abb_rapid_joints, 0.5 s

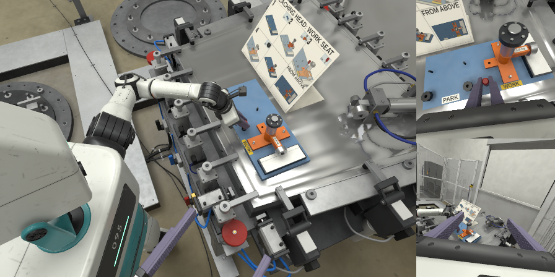R joints 63 32 -19 142 -108 69 24, 359 3 481, 45 89 -7, 89 -44 13, 128. L joints -31 58 35 124 -132 79 36, 394 517 70, 48 22 -85, 41 -91 -1, 18. Torso joints 401. Base. Camera 357 -86 939, -9 51 -86, 99 13 -3
T_ROB_R: MoveAbsJ [63.0,32.1,-18.9,142.2,-108.5,68.9,23.6], vmax, fine, tool0;
T_ROB_R: g_MoveTo 128.0;
T_ROB_L: MoveAbsJ [-31.5,57.6,35.3,124.1,-132.2,79.0,36.2], vmax, fine, tool0;
T_ROB_L: g_MoveTo 18.4;
Set_torso [400.7];
Set_base [0.0,0.0,0.0];

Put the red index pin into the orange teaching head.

T_ROB_R: MoveAbsJ [62.9,32.1,-18.9,142.3,-108.5,68.9,23.6], vmax, fine, tool0;
T_ROB_L: MoveAbsJ [-25.0,67.6,30.6,119.1,-126.7,79.0,40.3], vmax, fine, tool0;
T_ROB_L: g_MoveTo 0.0;
